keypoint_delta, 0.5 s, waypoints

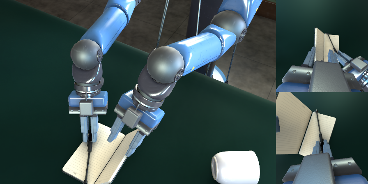R -130 705 455, -1 86 -52, -100 -1 1, 13. L -37 627 385, -42 86 -30, -79 -18 58, 44. Camera 1491, 0 75 66, 100 0 0

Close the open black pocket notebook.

R500504499496502503508503503 L461488519513510517489496502
